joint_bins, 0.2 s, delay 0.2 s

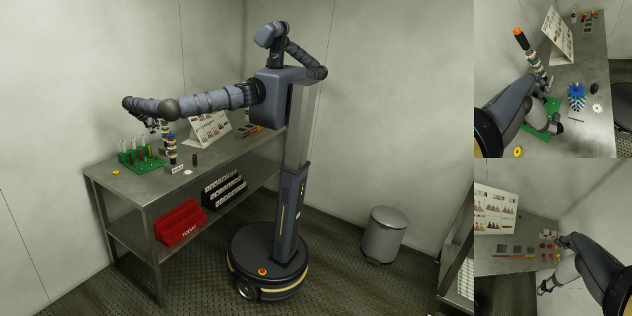R joints 112 98 -67 133 -95 108 -123, 332 -430 1280, 0 0 -100, 87 -50 0, 96, tips 15 -12 123, 21 106 124, 4 106 125, -13 107 122, -28 104 102. L joints 76 63 -82 69 125 -75 -49, 536 371 1046, -30 -17 -94, -58 81 3, 31, tips 16 -15 107, 16 -79 108, 6 -44 74, -10 -41 66, -21 -39 60. Torso joints 800. Base. Camera -647 1216 1613, 54 -71 -46, -79 -61 2

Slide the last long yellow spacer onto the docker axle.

128 128 128 128 128 128 128 255 128 128 128 128 128 128 128 128 128 128 128 128 128 128 128 126 130 130 124 131 126 125 82 128 128 128 128 128 128 128 128 128 128 128 128 128 128 128 128 128 128 128
